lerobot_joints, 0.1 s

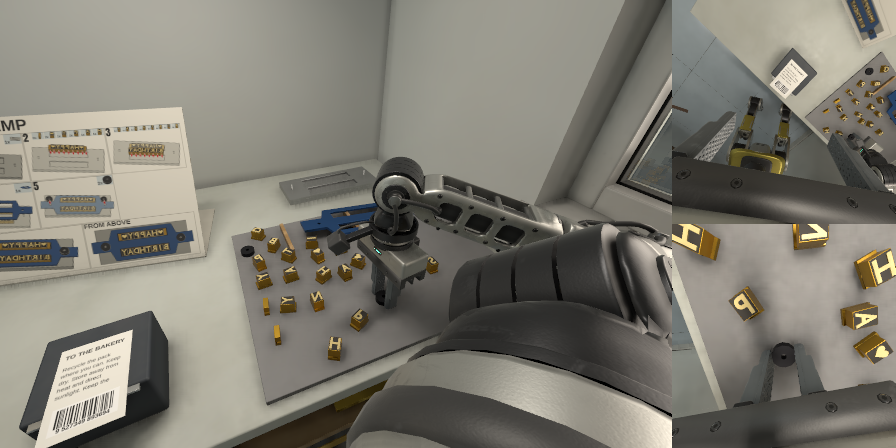R joints -45 58 47 135 -107 104 134, 226 -405 883, 0 0 -100, 91 -42 0, 25. L joints 150 -12 -130 44 -16 106 -135, 402 -42 1276, 0 0 -100, 0 -100 0, 110. Torso joints 388. Base. Head -55 35. Camera 91 -72 1278, 47 -67 -58, -82 -58 0
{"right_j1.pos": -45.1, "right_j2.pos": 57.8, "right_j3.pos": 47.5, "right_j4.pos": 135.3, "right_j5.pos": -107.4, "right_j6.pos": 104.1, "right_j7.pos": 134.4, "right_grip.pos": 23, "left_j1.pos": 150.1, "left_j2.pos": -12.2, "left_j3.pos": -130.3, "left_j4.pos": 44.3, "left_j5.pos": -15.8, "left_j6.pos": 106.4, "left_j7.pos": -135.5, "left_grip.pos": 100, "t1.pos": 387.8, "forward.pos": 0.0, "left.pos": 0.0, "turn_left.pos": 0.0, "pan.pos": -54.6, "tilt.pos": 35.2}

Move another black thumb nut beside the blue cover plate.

{"right_j1.pos": -44.2, "right_j2.pos": 58.3, "right_j3.pos": 49.6, "right_j4.pos": 135.8, "right_j5.pos": -105.2, "right_j6.pos": 106.3, "right_j7.pos": 135.0, "right_grip.pos": 17, "left_j1.pos": 150.1, "left_j2.pos": -12.2, "left_j3.pos": -130.3, "left_j4.pos": 44.3, "left_j5.pos": -15.8, "left_j6.pos": 106.4, "left_j7.pos": -135.5, "left_grip.pos": 100, "t1.pos": 387.8, "forward.pos": -0.1, "left.pos": 0.1, "turn_left.pos": 0.0, "pan.pos": -54.6, "tilt.pos": 35.2}
